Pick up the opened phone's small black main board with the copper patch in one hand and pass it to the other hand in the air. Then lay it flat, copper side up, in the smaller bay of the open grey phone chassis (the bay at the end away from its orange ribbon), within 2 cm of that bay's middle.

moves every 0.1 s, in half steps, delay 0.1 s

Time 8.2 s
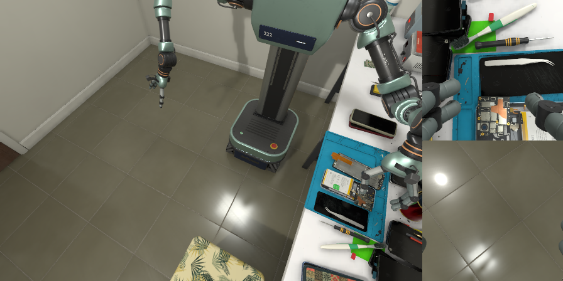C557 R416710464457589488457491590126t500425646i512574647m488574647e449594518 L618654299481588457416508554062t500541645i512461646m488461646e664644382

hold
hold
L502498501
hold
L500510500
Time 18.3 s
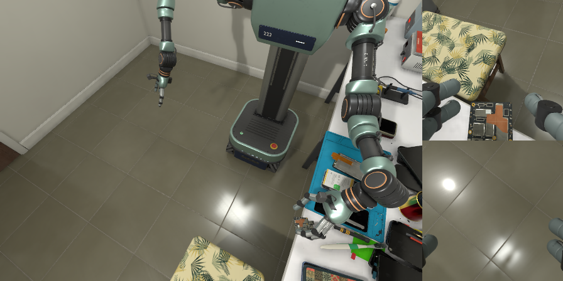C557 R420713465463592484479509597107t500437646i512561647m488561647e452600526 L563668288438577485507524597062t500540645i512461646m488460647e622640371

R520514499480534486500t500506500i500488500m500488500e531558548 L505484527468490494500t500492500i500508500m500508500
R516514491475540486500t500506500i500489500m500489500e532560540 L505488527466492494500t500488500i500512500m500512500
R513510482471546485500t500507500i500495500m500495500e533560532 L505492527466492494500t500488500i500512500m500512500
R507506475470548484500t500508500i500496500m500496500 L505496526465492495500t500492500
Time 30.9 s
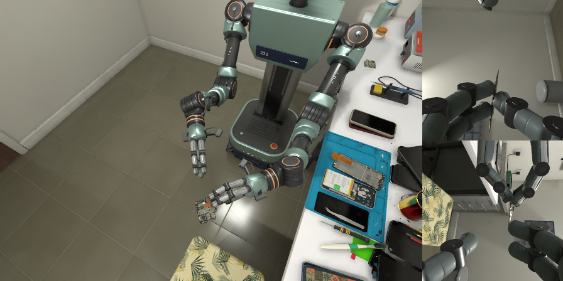C557 R487645317511521403503402480030t500476645i512523646m488523646e511673436 L498642294406500465500600500000t500509645i512494647m488492646e593662381

R501536503e496538499 L501536503e499536497
R501540503e496538499 L501538503e499538497
R502538501e496538499 L501538503e499536497
R502536501e496536499 L501536503e499536497
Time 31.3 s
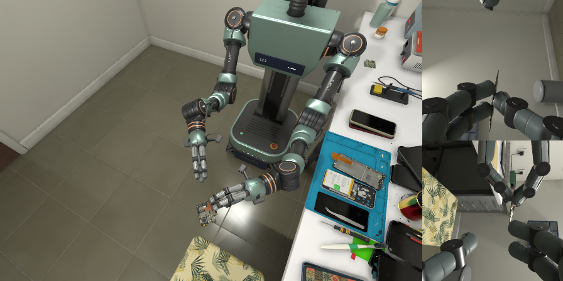C557 R487654317511520403503402480030t500476645i512523646m488523646e511682436 L499651294406500465500600500000t500509645i512494647m488492646e593671380

R501536503e496536499 L501536503e499536497
R499536502e496536499 L501534503e499534497
R499536502e496536499 L501536503e499536497
R501536503e496538499 L501538503e499536497
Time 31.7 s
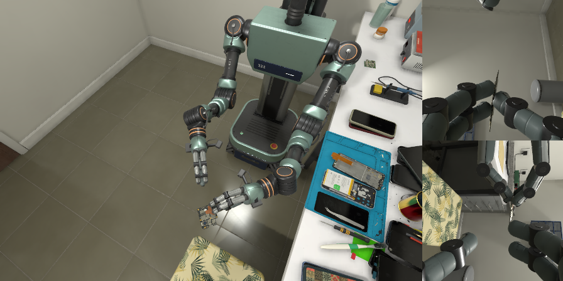C557 R487663317511520403503402480030t500476645i512523646m488523646e511690436 L499659294406500465500600500000t500509645i512494647m488492646e593680380

R501538503e496538499 L501538503e499536497
R501538503e496538499 L501536503e499534497
R501538503e496538499 L501536503e499536497
R502536501e496538499 L501536503e499536497
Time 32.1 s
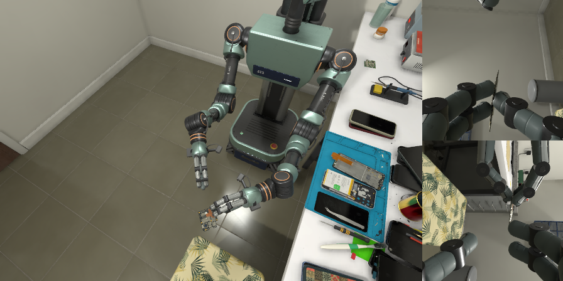C557 R487671317511520403503402480030t500476645i512523646m488523646e511699436 L499668294406500465500600500000t500509645i512494647m488492646e593688380

R500536500e496538499 L501536503e499536497
R499536502e496538499 L501536503e499536497
R501538503e496538499 L499536502e499536497
R501536503e496538499 L499536502e499536497
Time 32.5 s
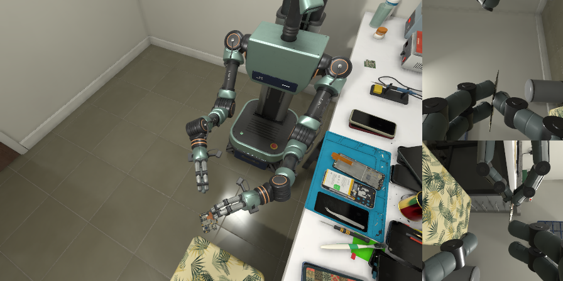C557 R487680317511520403503402480030t500476645i512523646m488523646e511707436 L499676294406500465500600500000t500509645i512494647m488492646e593697380

R502538501e498538499 L501536503e499536497
R501538503e496538499 L501538503e501538498
R501538503e498538499 L501538503e501538498
R499536502e496538499 L501536503e499538497
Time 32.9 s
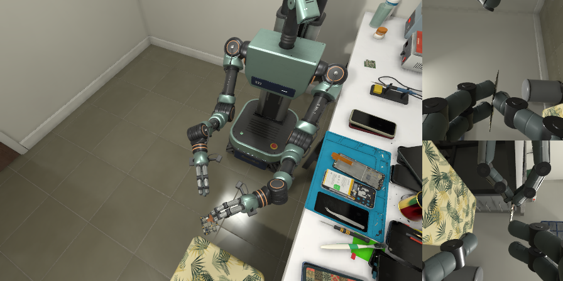C557 R488688317511520403503402480030t500476645i512523646m488523646e511716436 L498685294406500465500600500000t500509645i512494647m488492646e593705380

R500536500e496538499 L501536503e499536497
R502538501e496540499 L501538503e499538497
R501538503e498538499 L501538503e499536497
R501536503e498538499 L501536503e499536497
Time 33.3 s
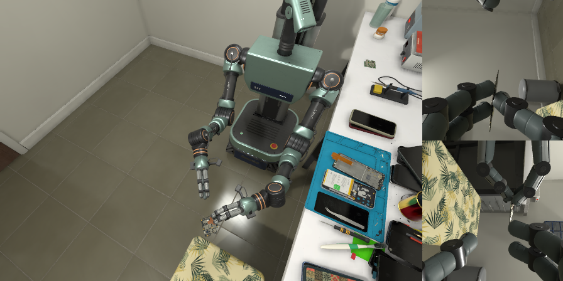C557 R487697317511520403503402480030t500476645i512523646m488523646e511725436 L499694294406500465500600500000t500509645i512494647m488492646e593714380

R499536502e496538499 L499536502e499536497
R502538501e496538499 L499536502e499536497
R502536501e498536499 L501534503e499536497
R501536503e498538499 L501536503e501536498
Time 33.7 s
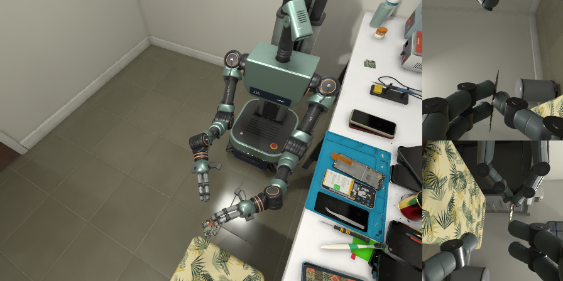C557 R487706317511520403503402480030t500476645i512523646m488523646e511733436 L498702294406500465500600500000t500509645i512494647m488492646e593723380

R499536502e496538499 L502538501e501536498
R499538502e496538499 L502536501e501536498
R502534501e496536499 L501532503e499536497
R502528501e497534497 L501528503e499534497
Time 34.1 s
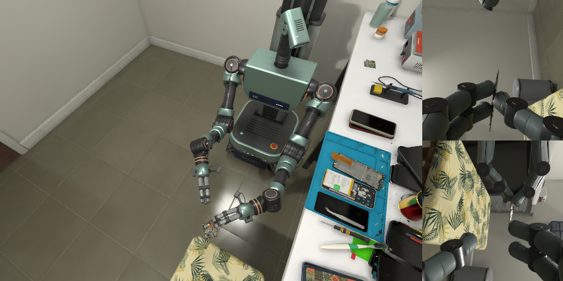C557 R487714317511521403503402480030t500476645i512523646m488523646e511742436 L499711294406500465500600500000t500509645i512494647m488492646e593731380

R501520503e496528494 L499520502e498528495
R499514502e495520496 L499512502e500518496
R499506502 L501508503
L501502503
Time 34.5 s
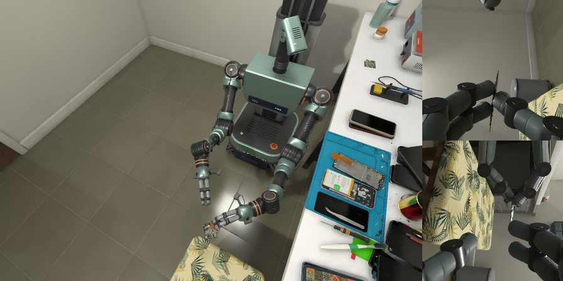C557 R487719317511521403503402480030t500476645i512523646m488523646e511748435 L498716294406500465500600500000t500509645i512494647m488492646e593737380

hold
R502500501
hold
hold
R499500502 L501500503
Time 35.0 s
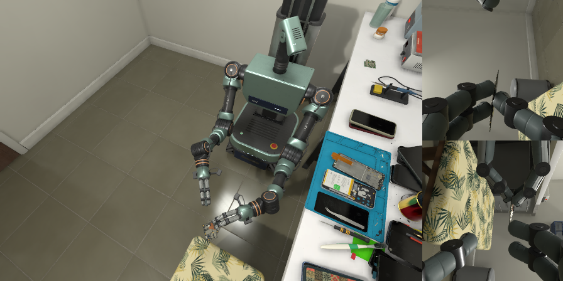C557 R488720317511520403503402480030t500476645i512523646m488523646e511748435 L498716294406500465500600500000t500509645i512494647m488492646e593738380

R499510502e496510499 L501508503i500511495m500506497e501508498
R499524502e496524499 L502522501e499522497
R502536501e498536499 L500536500e501534498
R502546501e499542502 L500546500e501540498
